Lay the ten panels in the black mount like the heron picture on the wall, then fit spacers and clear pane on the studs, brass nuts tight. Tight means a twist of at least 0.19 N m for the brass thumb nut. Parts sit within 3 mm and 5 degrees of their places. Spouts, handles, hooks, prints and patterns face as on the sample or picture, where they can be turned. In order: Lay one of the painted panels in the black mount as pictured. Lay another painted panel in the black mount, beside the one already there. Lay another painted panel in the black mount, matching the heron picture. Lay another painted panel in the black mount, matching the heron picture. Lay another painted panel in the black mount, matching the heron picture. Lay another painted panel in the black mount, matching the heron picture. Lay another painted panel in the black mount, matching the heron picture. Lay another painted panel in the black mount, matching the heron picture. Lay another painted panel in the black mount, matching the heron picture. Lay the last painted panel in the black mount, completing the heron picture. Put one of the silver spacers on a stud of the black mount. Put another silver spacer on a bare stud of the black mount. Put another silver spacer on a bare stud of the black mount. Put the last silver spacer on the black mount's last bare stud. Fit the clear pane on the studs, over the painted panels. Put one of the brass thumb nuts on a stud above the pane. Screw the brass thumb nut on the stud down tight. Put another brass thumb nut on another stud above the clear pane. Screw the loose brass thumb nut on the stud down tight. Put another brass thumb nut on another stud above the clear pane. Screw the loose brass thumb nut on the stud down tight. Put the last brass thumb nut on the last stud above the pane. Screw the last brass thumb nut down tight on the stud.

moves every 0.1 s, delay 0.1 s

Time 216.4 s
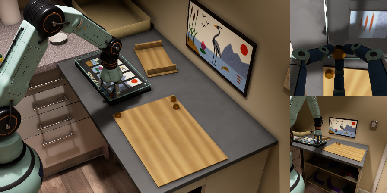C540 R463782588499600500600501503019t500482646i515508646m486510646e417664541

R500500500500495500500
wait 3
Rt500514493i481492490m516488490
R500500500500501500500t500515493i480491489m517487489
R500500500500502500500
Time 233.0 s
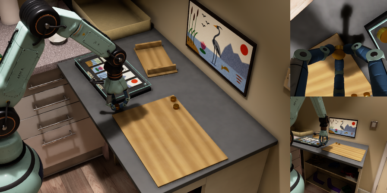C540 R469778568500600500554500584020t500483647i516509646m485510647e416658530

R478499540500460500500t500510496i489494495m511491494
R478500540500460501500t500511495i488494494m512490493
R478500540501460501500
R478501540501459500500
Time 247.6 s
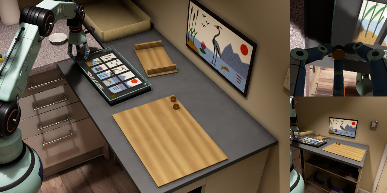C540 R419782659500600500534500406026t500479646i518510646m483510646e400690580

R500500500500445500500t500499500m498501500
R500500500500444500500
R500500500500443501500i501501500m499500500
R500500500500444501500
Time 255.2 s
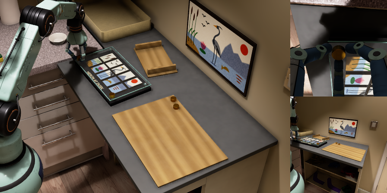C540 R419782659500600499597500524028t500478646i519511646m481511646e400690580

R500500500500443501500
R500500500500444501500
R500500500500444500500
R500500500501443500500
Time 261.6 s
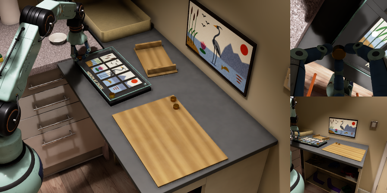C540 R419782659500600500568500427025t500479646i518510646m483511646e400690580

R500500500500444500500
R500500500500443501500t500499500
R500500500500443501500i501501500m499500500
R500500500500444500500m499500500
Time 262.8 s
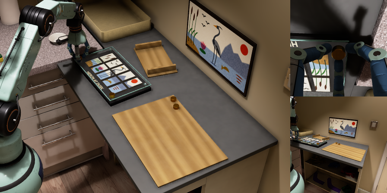C540 R419782659500600500473500596029t500478646i519511646m481511646e400689580

R500500500501443500500
R500500500501443500500
R500500500500444500500
R500500500500444500500
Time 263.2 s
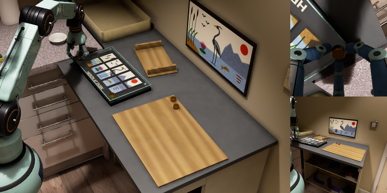C540 R419782659500600501415500553029t500478646i519511646m481511646e400689580

R500500500500443500500
R500500500500443500500
R500500500500443500500
R500500500500443501500
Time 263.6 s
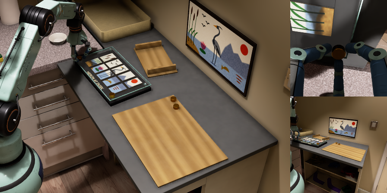C540 R419782659500600501404500471029t500478646i519511646m481511646e400689580

R500500500500444501500
R500500500500448500500
R500500500500467500500
R500500500500488500500
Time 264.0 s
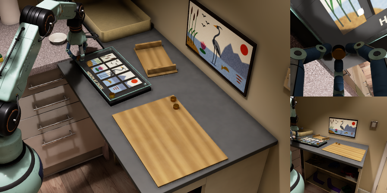C540 R419782659500600500455500411029t500478646i519511646m481511646e400689580

hold
hold
R500500500500504500500t500503500i496498500m504498500
R500500500500509500500
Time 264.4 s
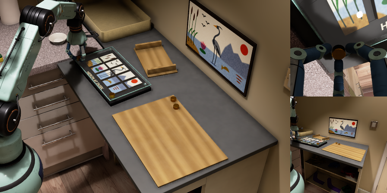C540 R419782659500600500456500410029t500478646i519511646m481511646e400689580

R500500500500519500500t500503500i496498500m504498500
R500500500500530500500t500503501i498499500m504498500
R500500500500540499500t500499501i499500500m500499500
R500500500500548499500t500504498i493496497m506495497
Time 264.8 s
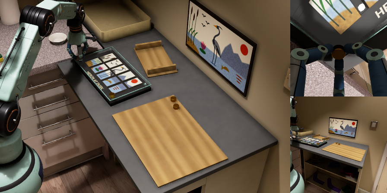C540 R419782659500600500422500437023t500480647i517510647m484510647e400689580

R500500500500552500500t500509495i486492493m512492493
R500500500500553500500t500513494i482490490m516490490
R500500500500553500500
R500499500500552500500t500511495i484492491
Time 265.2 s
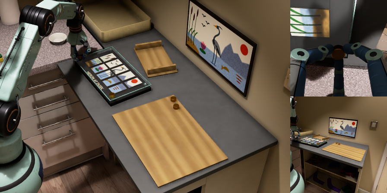C540 R419782659500600501401500511019t500482646i515508646m486509646e400689580

R500499500499553500500
R500499500499552500500
R500499500500553499500
R500499500500553499500
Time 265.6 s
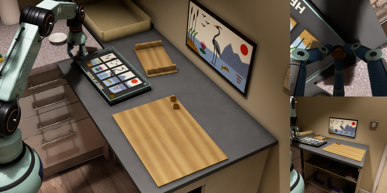C540 R419782659500600500438500578019t500482646i515508646m486509646e400689580

R500499500500553500500
R499499500500551500500
R499499499500542500500
R499499499500531500500
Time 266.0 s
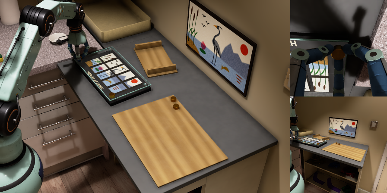C540 R419782659500600500506500600019t500482646i515508646m485509646e400689580

R499499500500527500500
R499499500500526500500
R499499500500526500500
R499499500500526500500
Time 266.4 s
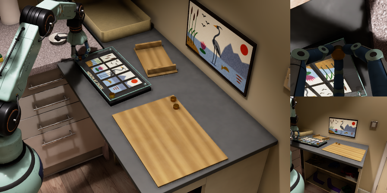C540 R419782659500600500544500590019t500482646i515508646m485509646e400690580

R499499500500526500500
R499499500500526500500
R499499500500526500500
R499499500500526500500
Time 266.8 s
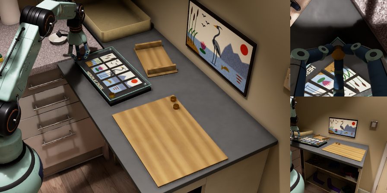C540 R419782659500600500572500569019t500482646i515508646m485509646e400690580

R499499500500526500500
R499499500500526500500
R499499500500526500500
R499499500500524499500
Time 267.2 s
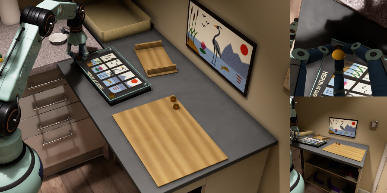C540 R419782659500600500595500531019t500482646i515507646m486510646e400690580

R499499500500518499500i483494491m514489491
R499499500500512500500
R500500500500499500500
hold
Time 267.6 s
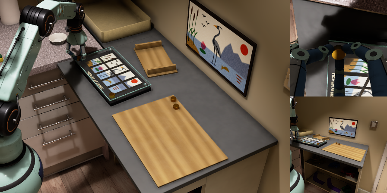C540 R420782659500600500599500516019t500482646i516508646m486510646e400690580

hold
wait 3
R500500500500501500500t500513493i480493488m516487489
R500500500500502500500t500514493i479492488m517486489
R500500500500503500500
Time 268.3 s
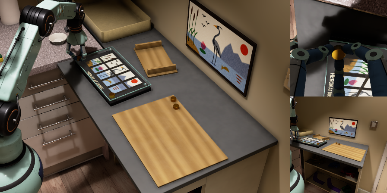C540 R419782659501600500598500518019t500482646i515508646m486509646e400690580

R500499500500505500500
R500499500500507500500
R500499500500507500500
R500499500500507500500
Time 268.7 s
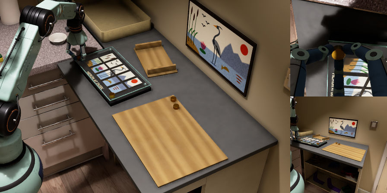C540 R420782659500600500599500511019t500482646i515508646m486509646e400690580

R500500500500508500500
R500500500500508500500
R500499500500507500500
R500499500500507500500
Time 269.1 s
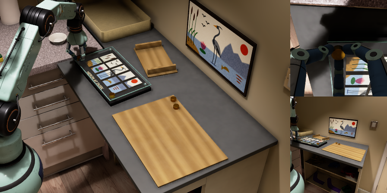C540 R420782659500600500600500501019t500482646i515508646m486509646e400690580

R500500500500508500500
R500499500500508500500
R500499500500508500500
R500500500500507500500i479493488m517486488
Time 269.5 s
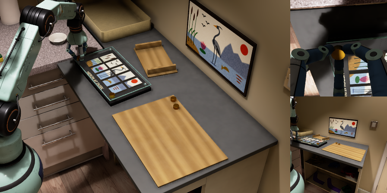C540 R420782659500600500599500490019t500482646i515508646m486509646e400690580

R500499500500505500500
R500499500500504500500
R500500500500503500500
R499499500500503500500
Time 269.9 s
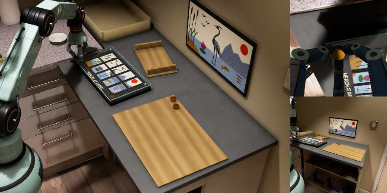C540 R420782659500600500598500482019t500482646i515508646m486509646e400690580

R499499500500503500500
R500500500500503500500
R500499500500505499500
R500499500500506499500
